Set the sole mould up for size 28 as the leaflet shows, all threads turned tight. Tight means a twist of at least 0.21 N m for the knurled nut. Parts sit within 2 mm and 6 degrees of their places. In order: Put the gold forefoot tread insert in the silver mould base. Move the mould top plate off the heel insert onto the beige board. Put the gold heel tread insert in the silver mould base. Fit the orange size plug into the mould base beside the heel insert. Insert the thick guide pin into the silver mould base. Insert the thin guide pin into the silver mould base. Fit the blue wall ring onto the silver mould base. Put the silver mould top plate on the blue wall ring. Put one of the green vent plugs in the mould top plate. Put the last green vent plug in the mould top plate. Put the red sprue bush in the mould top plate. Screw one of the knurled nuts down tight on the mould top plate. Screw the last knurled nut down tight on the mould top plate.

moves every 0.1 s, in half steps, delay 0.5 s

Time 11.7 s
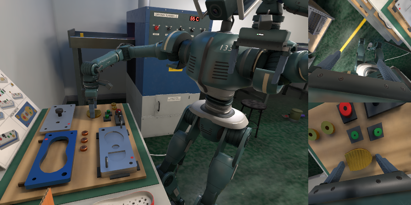C524 R432605444500600498520498402093e460540514 L573533374501600500429501571110e625501326

R500500500500500500460
R500500500500500500460
R500500500500500500460
R500500500500500500490
R500500500500500500490
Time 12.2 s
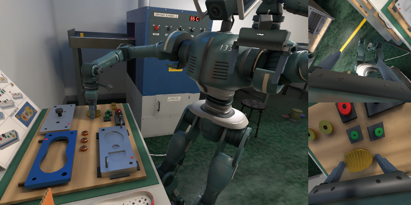C524 R432606444500600498520499402089e460541514 L573533374501600500429501571110e625501326

R500500500500500500490
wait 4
R500486500500498500500
R501468498500492500500
R501442496500470500500
R503422492500448500500
R509420487500434500500
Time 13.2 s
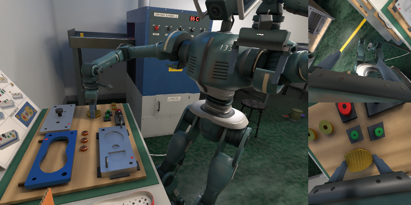C524 R431606444500600499520499402078e460541514 L573533374501600500429501571110e625501326

R514430480500430500500
R518442471500430500500
R523452465500430500500
R529466459500430500500
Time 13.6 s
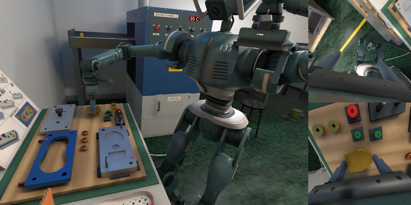C524 R432596443500600499541499409078e460538514 L573532374501600500429501571110e625501326

R531478456500430500500
R531488456498430499500
R531494456498430499500e487498463
R531496456500428500500e488500462
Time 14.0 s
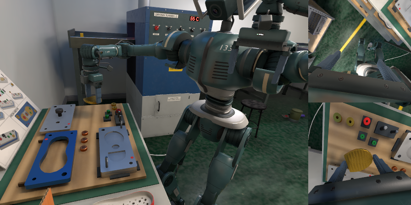C524 R436583438500600499581499441078e458537510 L573533374501600500429501571110e625501326

R531496453499428502500
R533498454500430500500
R531498456500430500500
R530498455498430499500
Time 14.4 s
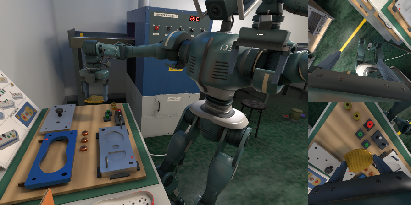C524 R443580429501600499599499489078e455538502 L573533374501600500429501571110e625502326

R530498455498430499500
R531498456499430502500
R533496454499430502500
R534498453500430500500
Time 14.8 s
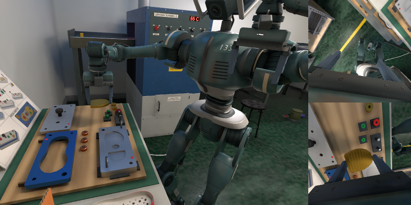C524 R449580419500600499591500541078e453540493 L573533374501600500429501571110e625501326

R535500451500430500500
R536506450500430500500
R536512447500428500500
R535530451500428500500
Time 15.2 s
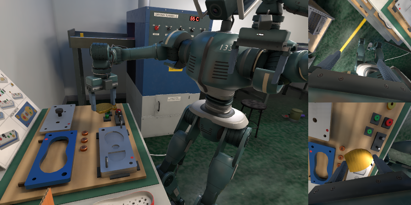C524 R456580409500600499558501581078e451541483 L573533374501600500429501571110e625501326

R530546458497434500500
R519558474497452500500
R507556490500470500500
R503542500500486500500
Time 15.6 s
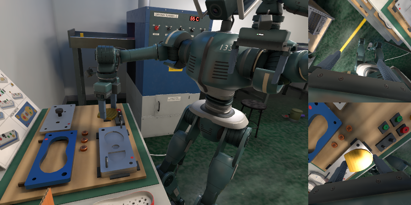C524 R464582398500600500509500600078e452542471 L573533374501600500429501571110e625501326

R502524501
R500510500
R500504500
hold
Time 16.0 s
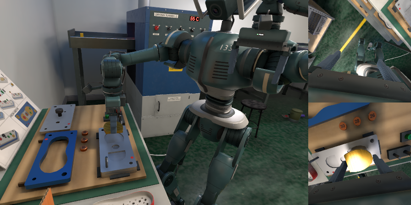C524 R468594392500600499472501596078e454547466 L573533374501600500429501571110e625501326

R500498500
hold
hold
R500500500501500498500
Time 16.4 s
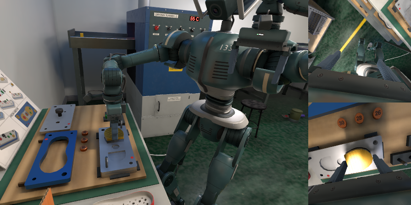C524 R468598392500600499470501595078e454548466 L573533374501600500429501571110e625501326

R500504503
R502508501
R500508500
R500506500
R500506500
R500506500
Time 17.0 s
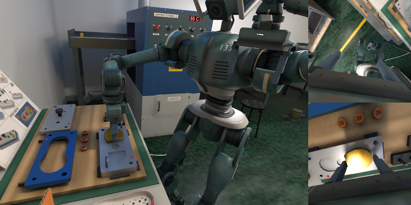C524 R468598392501600499470501595078e454549466 L573533374501600500429501571110e625501325

R502506501
hold
hold
R500498500
